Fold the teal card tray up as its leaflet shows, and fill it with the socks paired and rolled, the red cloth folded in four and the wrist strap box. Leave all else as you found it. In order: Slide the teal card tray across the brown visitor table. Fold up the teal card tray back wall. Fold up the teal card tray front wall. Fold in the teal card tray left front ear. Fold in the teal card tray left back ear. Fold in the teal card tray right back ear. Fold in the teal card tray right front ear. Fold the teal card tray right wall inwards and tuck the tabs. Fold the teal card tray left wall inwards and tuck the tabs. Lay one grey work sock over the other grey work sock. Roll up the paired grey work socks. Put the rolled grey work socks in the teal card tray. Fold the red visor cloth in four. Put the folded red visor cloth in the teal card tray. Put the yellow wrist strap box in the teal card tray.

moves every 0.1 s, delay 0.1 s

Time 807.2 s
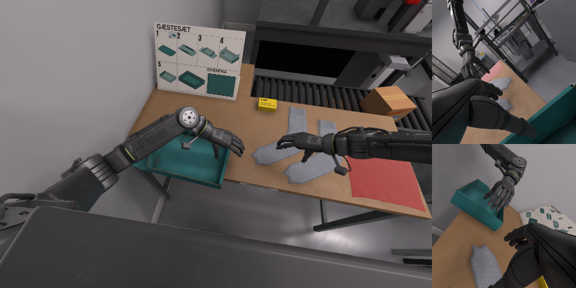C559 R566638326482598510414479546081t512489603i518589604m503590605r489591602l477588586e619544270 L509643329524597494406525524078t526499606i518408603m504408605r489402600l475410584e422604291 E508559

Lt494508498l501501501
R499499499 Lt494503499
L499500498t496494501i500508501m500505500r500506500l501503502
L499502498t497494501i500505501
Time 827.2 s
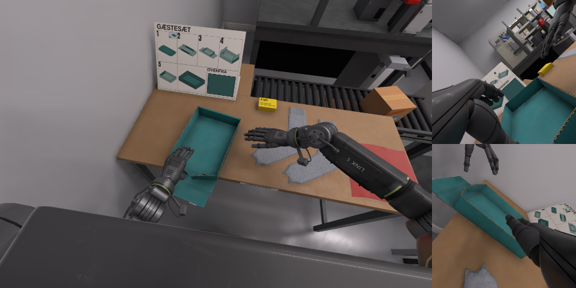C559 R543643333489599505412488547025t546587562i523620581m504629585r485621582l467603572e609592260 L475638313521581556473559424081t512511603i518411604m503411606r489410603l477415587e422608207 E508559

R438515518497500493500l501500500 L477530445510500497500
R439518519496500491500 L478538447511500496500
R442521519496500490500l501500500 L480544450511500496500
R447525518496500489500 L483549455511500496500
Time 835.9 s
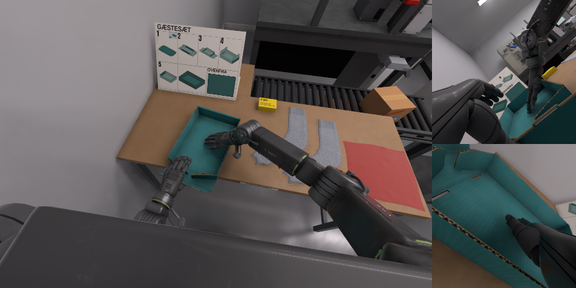C559 R508667345507600497412508547025t546587562i522620581m504629585r485622581l467601575e571603283 L474645312524572565475569432081t513512603i517411604m503410605r489410603l477414587e431608203 E508559

L510480525497500501500t500494502
L511484527497500501500t500492503
L511487528497500501500t500490503
L511491528497500501500t500490503
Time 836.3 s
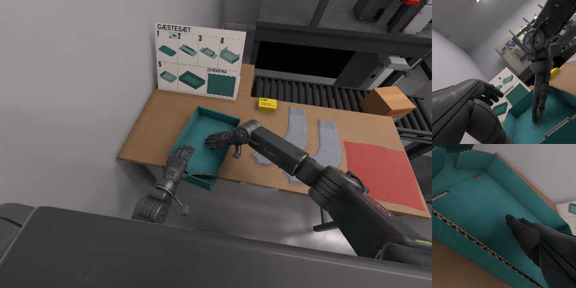C559 R508667346507600497412508547025t546587562i522620581m504629585r485622581l467601575e571603283 L476640318523574563475567431081t513516601i517411604m503410605r489410603l477414587e434612208 E508559

L511494527497500501500t500493502
L510497523497500501500t500502500
L508499520497500501500t500504499
L506500513
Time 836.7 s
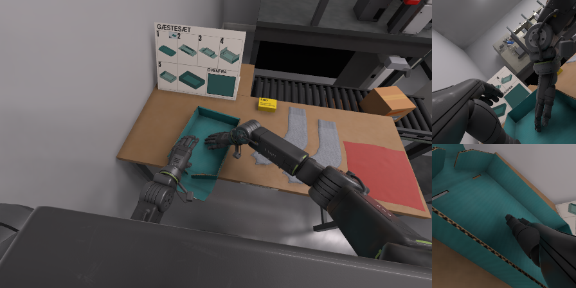C559 R508667345507600497412508547025t546587562i522620581m504629585r485622581l467601575e571603282 L480637326522576561474565428081t513506604i517411604m503410605r489410603l477413586e438616215 E508559

Rm500481516
L501500503
hold
hold
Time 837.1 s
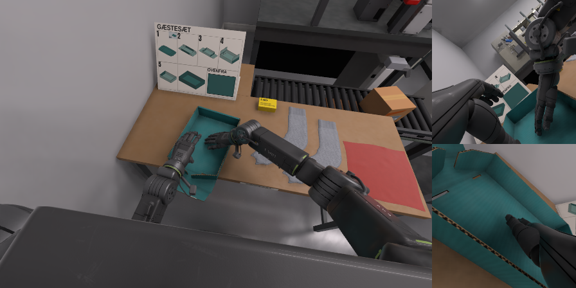C559 R508667345507600497412508547025t546587562i522620581m504629586r485622581l467601575e571603282 L481637330522578559474563427081t513510603i517411604m503410605r489410603l477413586e440618218 E508559

L500500500
hold
L499500495
Rm500481515 L496501487501501500500
L491503474
L487505461502502499500
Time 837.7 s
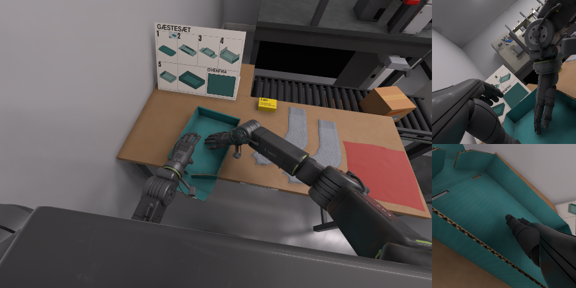C559 R508667345507600497412508547025t546587562i522620581m504629586r485622581l467601575e571603282 L481637329522578559473563427081t513510603i517411604m503410605r489410603l477413586e440618217 E508559

L484506451503502499500
Rm499481516 L482506445503502499500
L482510444503502499500
Rm500481516 L482518447503502499500
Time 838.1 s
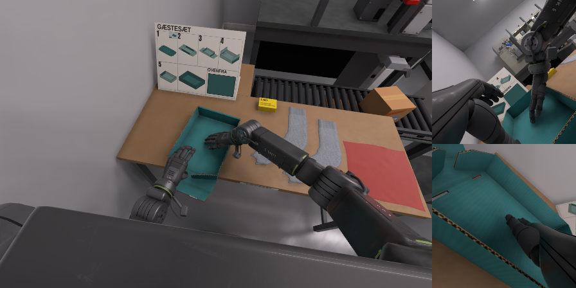C559 R508667345507600497412508547025t546587562i522620581m504628586r485622581l467601575e571603282 L477638317523576561473565429081t513510603i517411604m503410605r489410603l477413586e432610206 E508559

L484528454503501498500
L486537463
Rm500481516 L490543474
L494546485
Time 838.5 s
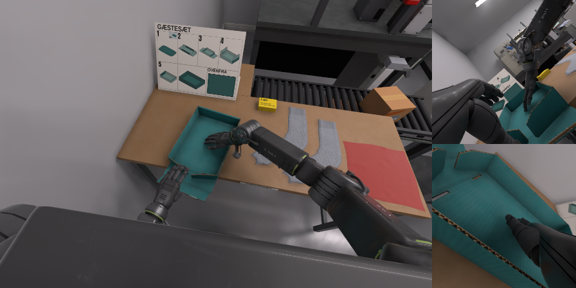C559 R508667346507600497412508547025t546587562i522620581m503629586r485622581l467601575e571603283 L471647301526573563473568432081t513510603i517411604m503410605r489410603l477413586e426601197 E508559

Rm501482516 L498545495
L500541501
L503534506
L504527509
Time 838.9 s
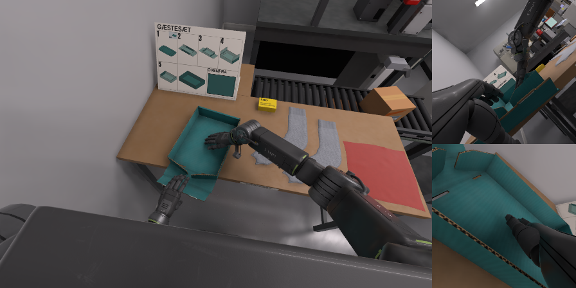C559 R508667345507600497412508547025t546587562i522620581m503629586r485622581l467601575e571603283 L471660299526573563473568432081t513510603i517411604m503410605r489410603l477413586e425603200 E508559

L505518512
L506511514
L507505515
Rm501482515 L507502516
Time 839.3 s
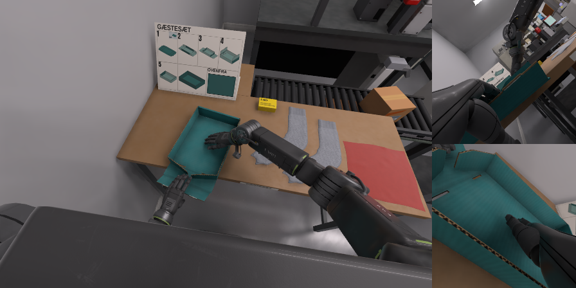C559 R508667345507600497412508547025t546587562i522620581m504629586r485622581l467601575e571603283 L472666302526573563473568432081t513510603i517411604m503410605r489410603l477413586e427607204 E508559

L506500515
L505500512
L503500509
L502500505
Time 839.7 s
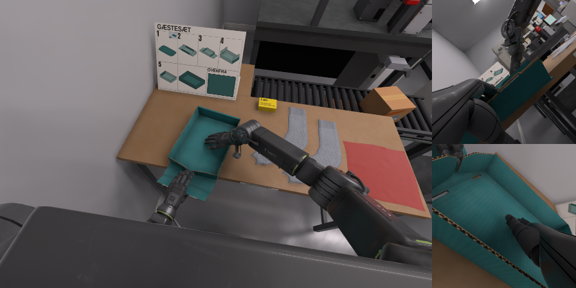C559 R508667345507600497412508547025t546587562i522620581m504629586r485622581l467601575e571603282 L474666307526573563473568432081t513510603i517411604m503410605r489410603l477413586e428610207 E508559

Rm500482515
hold
hold
L501497502497500502500t499493501i500510501m500506500r500505500l500505503
L501495503493500503500t499488501i500516501m500511500r500511500l500509504
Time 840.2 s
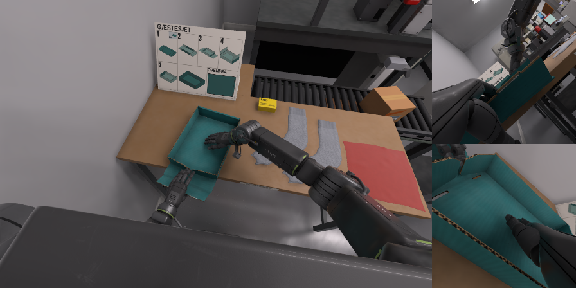C559 R508667345507600497412508547025t546587562i522620581m504629586r485622581l467601575e571603282 L474666307526573563473568432081t513510603i517411604m503410605r489410603l477413586e429611208 E508559

L502493504490500504500t500488501i500515501m500511500r500511500l500510505
L502492504489500505500t500490500i500513500m500512499r500510499l500511503
L502491504488500505500t500506500i500513500m500512500r500511500l500512501
L502491504488500505500i500512500m500512500r500511500l500512500
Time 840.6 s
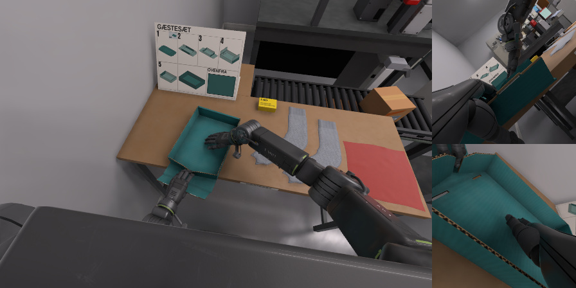C559 R508667346507600497412508547025t546587562i522620581m504629586r485622581l467601575e571603283 L474664308522580556470560426056t513496606i517430605m503425605r489424602l477427592e430610207 E508559

L502492505488500505500i500505500m500512500r500512500l499510500
L502492505489500505500i500505500m500511500r500512500l499504500
L502492505489500504500t500492502m501500500r500507500
L502493505490500504500m500496500
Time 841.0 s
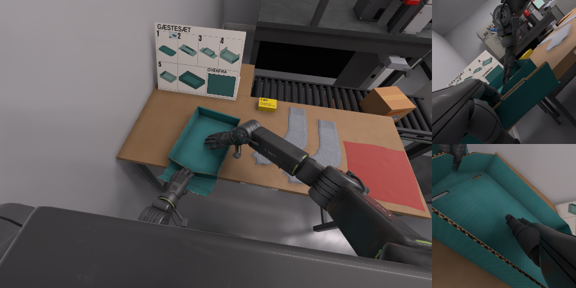C559 R508667346507600497412508547025t546587562i522620581m504629586r485622581l467601575e571603283 L475662309518587545467549419055t512507604i517440605m503439605r489438602l477438592e431610207 E508559

L502493505490500504500t500489501i500503500m500497500r500502500l500502500
Rm501483515 L502494505490500504500
L503494506490500504500
L503494506490500504500r500502500l500502500
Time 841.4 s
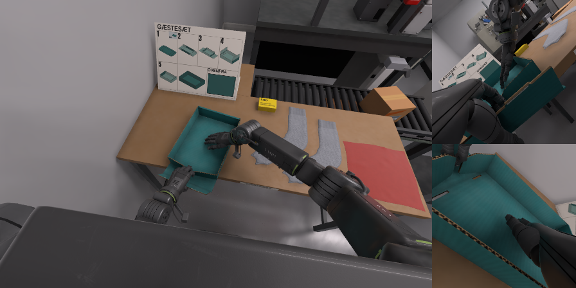C559 R508667346507600497412508547025t546587562i522620581m504629586r485622581l467601575e571603283 L475660310515592536465539415043t512495606i517443605m503435605r490441602l477440592e433612208 E508559

L503495506491500504500t500498500i500501500m500502500r500502500e503508512
L502495506491500503500t500497499i500502499r500502500l500502500e499507513
L502496506493500503500t501495499i500503499m500503499r500502500e496507514
L502496506493500503500t501494499i500504499m500503499r500502500l500502500e495506514
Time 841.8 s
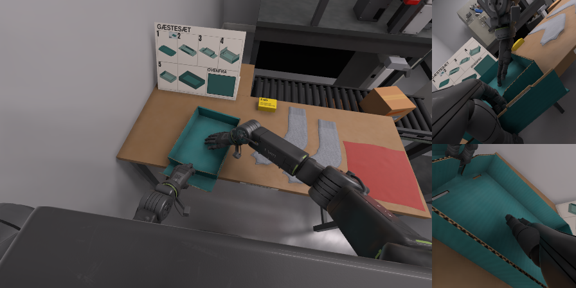C559 R508667345507600497412508547025t546587562i522620581m504629585r485622581l467601575e571603283 L476659312511596527464529411039t513493605i517445605m503437605r490443602l477442592e435614211 E508559

Rm500482516 L502497506494500503500t500491499i500507499m500506499r500505500l500505500e494506515
L502497506494500502500t500488499i500508499m500508500r500506500l500507500e494506515
L503497506495500502500t500486499i500508499m500508500r500506500l500507500e493506516
Rm501482515 L503497506495500502500t501484498i500507499m500507499r500506500l500506500e493506516
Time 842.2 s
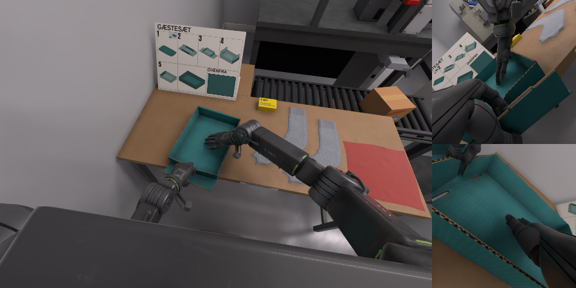C559 R508667346507600497412508547025t546587562i522620581m503629585r485622581l467601575e571603283 L476658313508597521464522410029t513490605i517453603m503444604r490449602l477447592e433616215 E508559

L503497506496500502500t501482497i500507499m500506499r500506500l500505500e492505516
Lt501480496i500507498m500506499r500505500l500505500e491503513
Rm504482515 L501499504t501479496i500507499m500506500r500505500l500505500
L501499504499500500500t499494501i501489504m500491502r500495500l499498500
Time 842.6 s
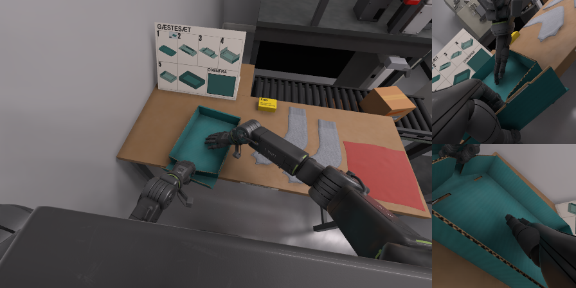C559 R508667346507600497412508548025t546587562i522620581m499629586r485622581l467601575e571603283 L477657314507598516463518409015t514485604i517461602m503452603r490455602l477454592e431617219 E508559

Lt499495501i500480504m500488502r500485500l500487500
Lt499494500i500480502m500489501l500486500
Lt499491499
R502507497m507483515 Lt498489499l501495499
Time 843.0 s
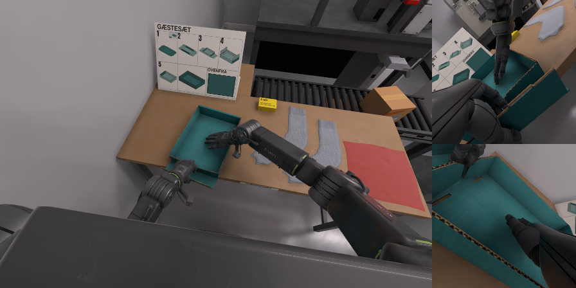C559 R508667346507600497413508548025t546587562i522620581m499628586r485622581l467601575e571603283 L477657314506599515463517408031t513487605i518444605m503442605r489443603l476443592e430617221 E508559

R500500500500500500500 L500500500500500500500t498488498
Rm508483515 Lt498487498
Rm508483514 Lt498486497
Rm509485512 Lt499486497
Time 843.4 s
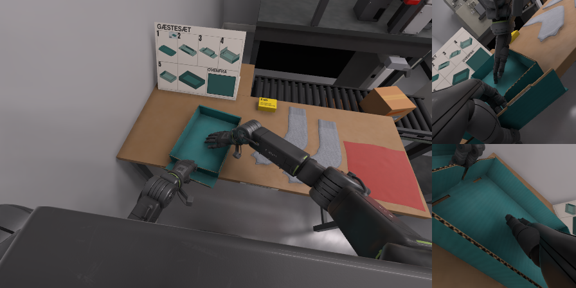C559 R508666346506600498413506548023t546587562i522620581m501625590r485622581l467601575e571603282 L477657314506599515463516408030t512484605i517441605m503441605r489441603l477440591e430617220 E508559

Rm509486511 Lt499486497
Rm509486510
Rm509487509 Lt500488497
Rm509488509 Lt500489498i500499500m500499500r500498500l500498500
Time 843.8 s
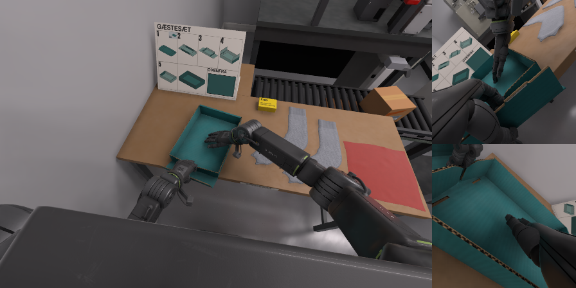C559 R508666346505600499413505549022t546587562i522620581m503623591r485622581l467601575e572603282 L477657314506599515463516408027t512481604i518441605m503441605r489441603l477440591e430617220 E508559

Rm509490507 L500501501503500499500t500496498i500493500m500493500r500493500l500493500
Rm508491507 L499502501506500498500t500503499i500488500m500488500r500489500l500487500
Rm508492506 L499503501508501497500t500511500i500484500m500484500r500487500l500487500
Rm508493506 L499503500509501497500t500512500r500488500l500491499
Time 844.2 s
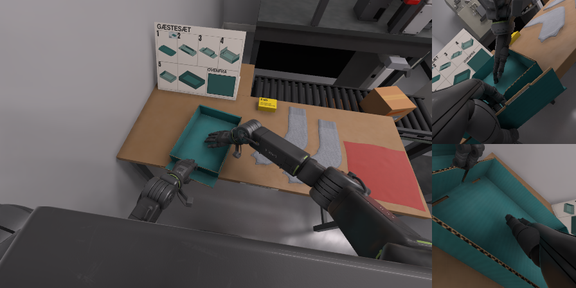C559 R508666346505600498413505549022t546587562i522620581m504624591r485622581l467601575e571603282 L477657314507598518464519409039t512485604i518433605m503433605r489433603l477430592e430617220 E508559

Rm508494505 L499503499509500497500t500511500i500493500
L500504499509500497500t500509500l500498499
Rm505494505 L500505499509500496500t500507500
L500505500509500496500
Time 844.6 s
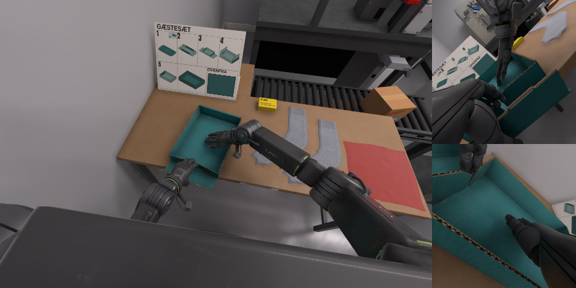C559 R508666346506600498413506549023t546587562i522620581m506625590r485622581l467601575e572603282 L477658314510596526464528411060t512497604i518424605m503424605r489424603l478426592e429615216 E508559

Rm505495504 L500505500509500496500l499496499
Rm504496504 L500505500509500496500t501501500
Rm504497503 L500506500509500496500t501500500
Rm504497503 L500506500509500497500t501499500
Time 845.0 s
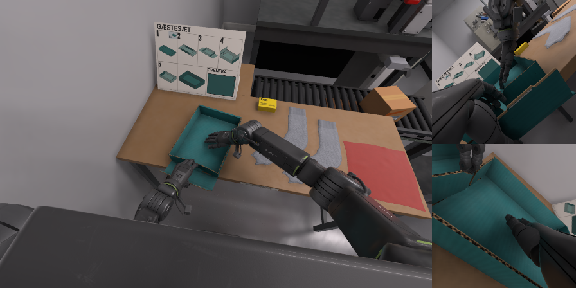C559 R508666346506600498413506549023t546587562i522620581m506625589r485622581l467601575e571603282 L477659315514593535465537414065t512501604i518424605m503424605r489424603l477423591e429614214 E508559

Rm504496503 L500506500508500497500t500498500
Rm503496503 L500505500506500498500t500498501
Rm503497502 Lt500498501
Rm503498502
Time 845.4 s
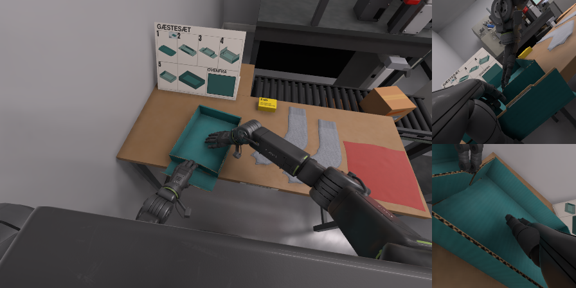C559 R508667346506600498413506549024t546587562i522620581m505626588r485622581l467601575e571603282 L477661315518589543466546418064t513500604i518424605m503424605r489424603l477422591e430614213 E508559

Rm503499501 Lt500498500
Rm503500501 Lt500498500
Rm503499501 Lt500498500
hold
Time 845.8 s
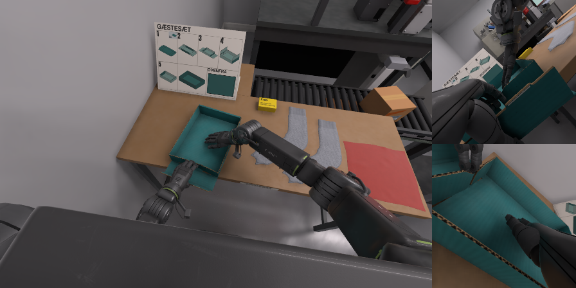C559 R508667346506600498413507548025t546587562i522620581m505628586r485622581l467601575e571603282 L477661315518588544467547418062t513498605i518424605m503424605r489424603l477422591e430614213 E508559

Rm503498502 L500501501i500501500m500501500l500501500
Rm502498502 L501500502499500501500t499500500i500507500m500506500r500505500l500506501
L501498503496500501500i500512500m500512500r500511500l500510501
L502497504494500502500i500512500m500512500l500514501
L502496505492500503500i500512500m500512500r500511499l500512500
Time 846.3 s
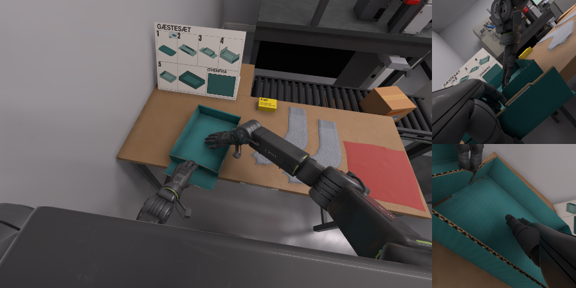C559 R508667346507600498413507548025t546587562i522620581m505629586r485622581l467601575e571603282 L477661315517589543466546418057t512499604i518430605m503429605r489428603l477428592e430614213 E508559

L502495505491500504500t501491501i500502500m500499500r500504499l500503500
L502494505491500504500
Rm501498503 L502494505490500504500t501488500i500500499m500499500r500501500l500499500
L502494505489500505500r500504500l500503500
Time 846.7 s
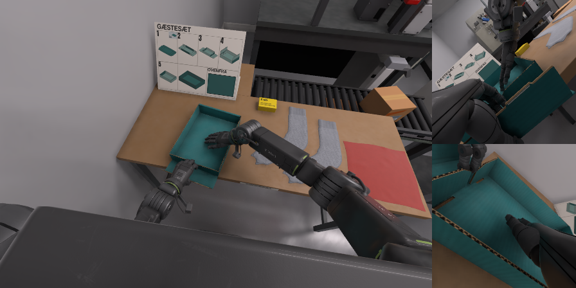C559 R508667346507600497413507548025t546587562i522620581m505629585r485622581l467601575e571603282 L478660316515592536465539415046t513497605i518439605m503437605r489437602l477437592e430615216 E508559

L503494505488500505500
Rm501498502 L503494505487500505500t500491499i500505500m500505499r500506500l500505500
L503494505486500506500t500490499i500506500m500505499l500505500
Rm502499502 L503494506485500506500t500489498i500506499m500505499r500504500
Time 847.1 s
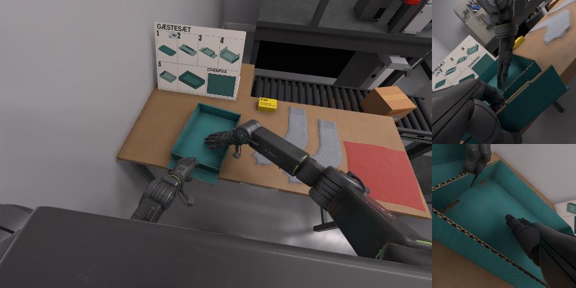C559 R508667345507600497413507548025t546587562i522620581m503630585r485622581l467601575e571603282 L478658317510597524464526410037t513489605i518440604m503438605r489441602l477439592e430617220 E508559

Rm503497504 L503494506484500507500t500488498i500506499m500505499r500504500l500504500e503510532
L503494506484500506500t500488498i500506500m500505500r500504500l500504500e498509538
Rm503495505 L503494505486500506500t501488498i500506500m500505500r500504500l500504500e494506535
Rm503494506 Lt501487497i500506499m501505500r500504500l500504500e495504525
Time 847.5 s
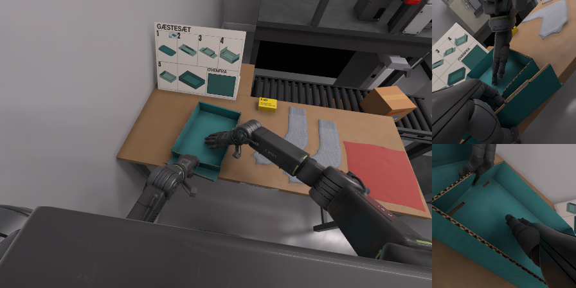C559 R508667346507600497413507548026t546587562i522620581m503631584r485622581l467601575e571603282 L479657319503600508463509408022t513481604i518448604m503444604r490447602l477445592e431620229 E508559

Rm504494506 Lt501486496i500506498m501506499r500505500l500505500
Rm505495505 L500498501t501485496i500506498m500505499
Rm505495506 Lt500488497r500504500l500504500
Rm506495506 Lt500494499i500501501m500502500r500503500l500503500
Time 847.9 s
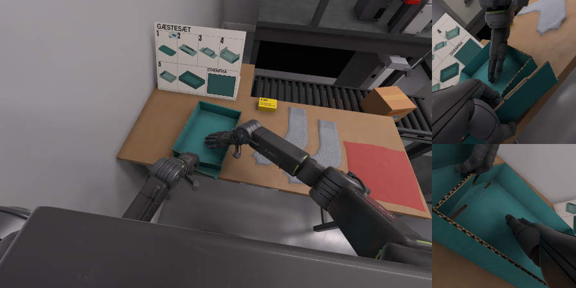C559 R508667346506600498413507548026t546587562i522620581m502630584r485622581l467601575e571603281 L479657319500600501463501407010t514475603i518454603m504450604r489451602l477449592e430621234 E508559

Lt498509502i500485503m500491502r500491500l500492500
Rm506494507 Lt498510502i500484503r500491500
Lt498510502i500488502r500491500
Rm504495505 Lr500494500l500494500
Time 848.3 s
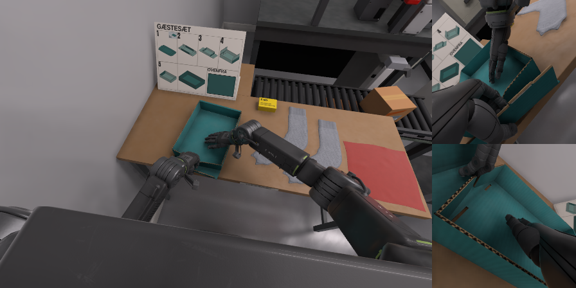C559 R508667345506600497413507548025t546587562i522620581m505629585r485622581l467601575e571603281 L479656319500600500463500407020t513479604i518446605m503446605r489447602l477446592e430621235 E508559

Rm504496504 L500499499m500499500
Rm503496504 Lt500499500r500498500
Rm503495504
Rm502495505 Lt500498500i500490500m500491500r500491500l500491500
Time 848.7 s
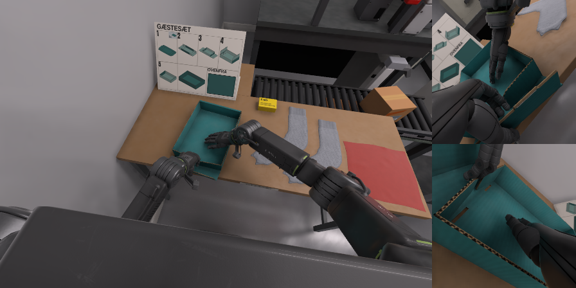C559 R508667345507600497413507548025t546587562i522620581m505629586r485622581l467601575e571603281 L479656319500600500463500407029t512484605i518442605m503443605r489442602l477441592e430621235 E508559

Li500482501m500486501r500483501l502490500
Rm502495505 Lm500485502r501483501l501487498
Li500489500m500484501r500483500l501489498
Rm501495505 Li500491499m500486499r500487499l499491498
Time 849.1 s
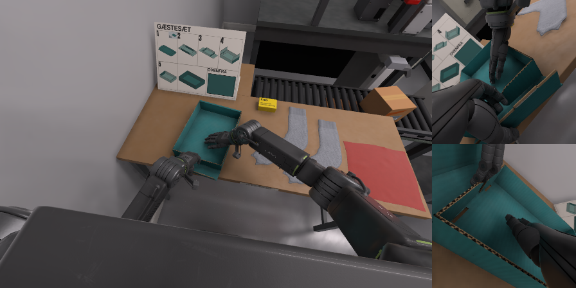C559 R508667345507600497413507548025t546587562i522620581m505628586r485622581l467601575e571603282 L479656319500600500463500407042t512483605i518427607m503430606r490428603l479430592e430621235 E508559

Li500492499m500490498l499494499
Rm501495505 Ll499494498
Li500496499r500498500l499494498
Lm500499500l499495498
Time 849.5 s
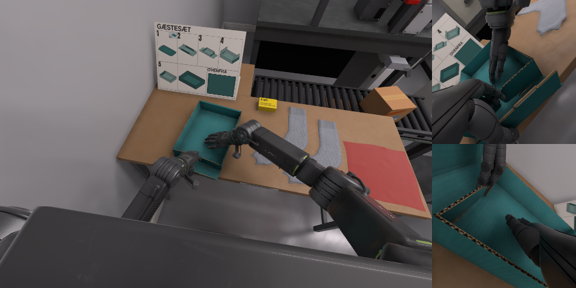C559 R508667345507600497413507548025t546587562i522620581m504628586r485622581l467601575e571603282 L479656319500600500463500407053t512483605i518418606m503417605r490415602l478420590e430621235 E508559

Rm501496505 Li500498500
hold
Rm501495505
Rm501495505
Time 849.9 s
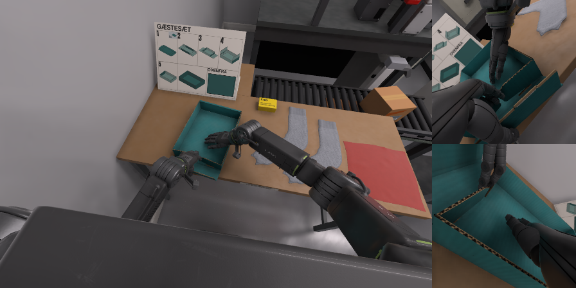C559 R508667345507600497413507548025t546587562i522620581m504629586r485622581l467601575e571603282 L479656319500600500463500407055t512483605i518415605m503416605r490414602l477415587e430621235 E508559

hold
hold
Rm500496504
hold
hold
L501499499
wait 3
Rm501496505 L501498501499499500500
L501497502497498501500
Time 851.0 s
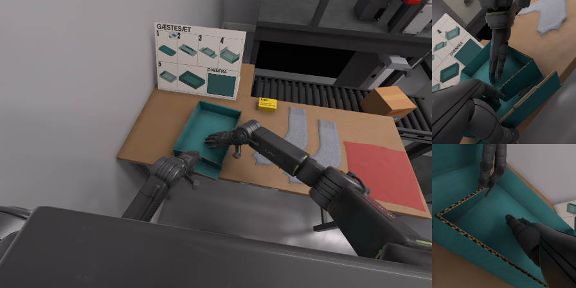C559 R508667345507600497412507548025t546587562i522620581m503628586r485622581l467601575e571603282 L479656319500600500463500407055t512483605i518415606m503416605r490414602l477415587e430621235 E508559

L501495504496498502500
Rm501496504 L502494505495499502500
Rm501497503 L502493506494499502500
L503493507494500502500
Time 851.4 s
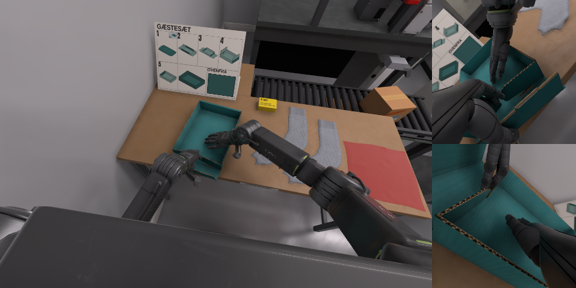C559 R508667345507600498412507548025t546587562i522620581m503628586r485622581l467601575e571603282 L479655320498600496464496407055t512483605i518415606m503416605r490415602l477415587e432622237 E508559

L503493507494500502500
L503493508495500502500e501502524
L503493508496500502500e497500524
Rm503496504 L503494508e494499523
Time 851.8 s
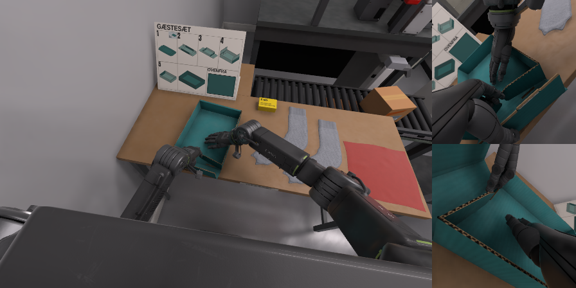C559 R508667345507600497413507548025t546587562i522620581m502629586r485622581l467601575e571603281 L480654322497600491464491407056t512484605i518415606m503416605r490415602l477415587e434623242 E508559

L502495506498500501500t500497499
hold
Rm504496504
hold
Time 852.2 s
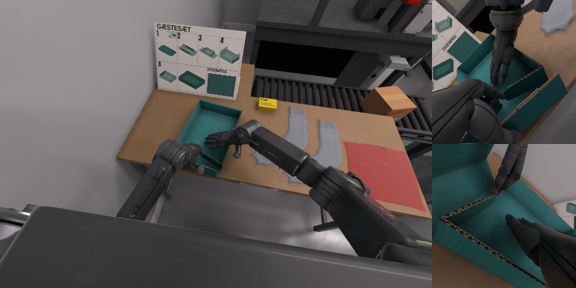C559 R508667345507600497413507548025t546587562i522620581m502629585r485622581l467601575e571603281 L481652324495599488465487407058t512486605i518415606m503416605r490415602l477415587e432622248 E508559

Rm505496505
hold
Rm505496505
R500502499
Rm505497504
R500503499m505497503
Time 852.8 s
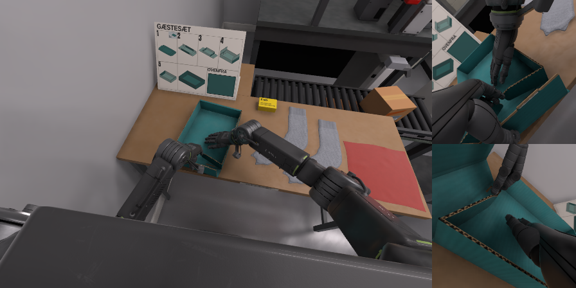C559 R508667345507600497413507548025t546587562i522620581m503629586r485622581l467601575e571603281 L481652324495599488465487407057t512485605i518415606m503416605r490415602l477415587e432622248 E508559

R500503498
Rm504496504
hold
Rm504495505
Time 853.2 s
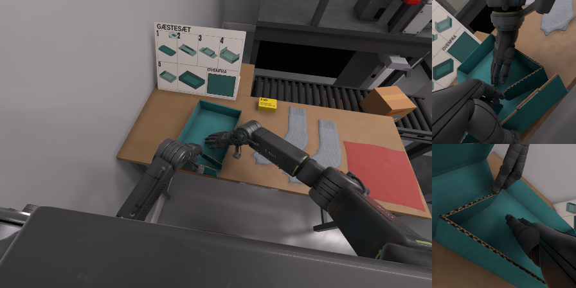C559 R508667346506600498413507548026t546587562i522620581m504630584r485622581l467601575e571603281 L481652324495599488465487407057t512485605i518415606m503416605r490415602l477415587e432622248 E508559

Rm504494506
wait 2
Rm504494507 Lt501487500
Lt501486500
R500502499
R500502499
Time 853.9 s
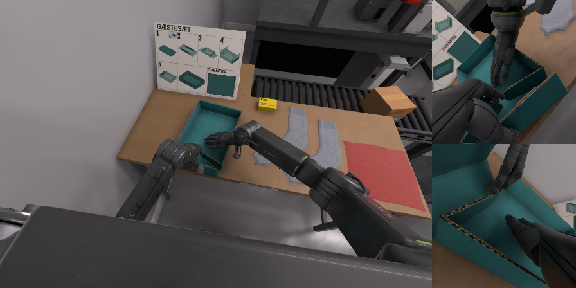C559 R508667346506600498413506548025t546587562i522620581m504630585r485622581l467601575e571603281 L481652324495599488465487407054t512482606i518415606m503416605r490415602l477415587e432622248 E508559

hold
hold
hold
hold
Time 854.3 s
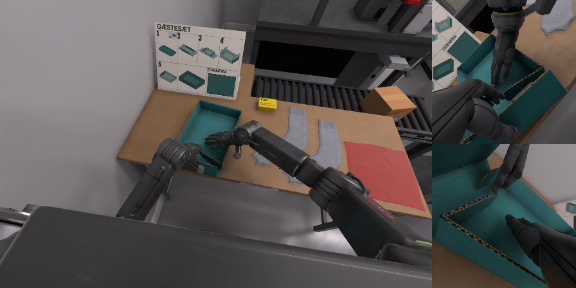C559 R508667346506600498413506548025t546587562i522620581m504630585r485622581l467601575e571603282 L481652324495599488465487407051t512479606i518415606m503416605r490414602l477415587e432622249 E508559

Lt501492498
hold
hold
hold
hold
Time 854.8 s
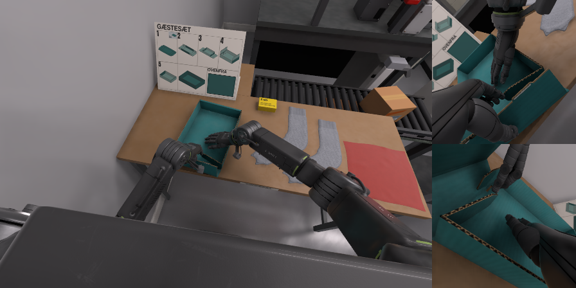C559 R508667346506600498413506548025t546587562i522620581m504630585r485622581l467601575e571603282 L481652324495599488465487407051t512479606i518415606m503416605r490414602l477415587e432622249 E508559

Rm503493506 L500497501502500499500
L500494501504500498500
Rm503492507 L501492503506500498500
Rm503493507 L501490504507500497500
Rm503494506 L502490506507500497500
